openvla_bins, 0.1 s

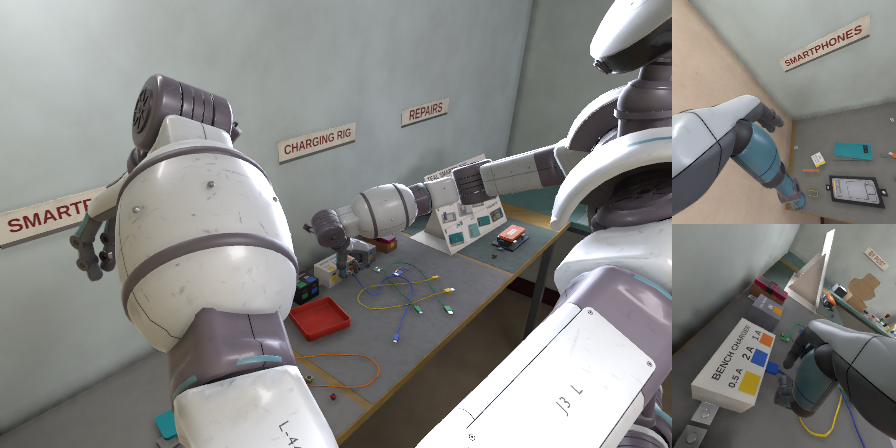R 56 165 1457, 2 89 46, 76 -31 57, 4, tips 24 41 133, 26 76 136, 9 55 93. L -269 66 632, 0 90 44, 95 13 -27, 119, tips 22 14 152, 30 -130 154, 6 -130 154. Base. Camera 825, 0 -90 -44

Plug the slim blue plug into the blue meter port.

130 125 124 128 126 127 29 128 126 128 127 131 128 128 128 128 128 128 128 128 128 128 255 128 128 128 128 128 128 128 128 128 128 128 128
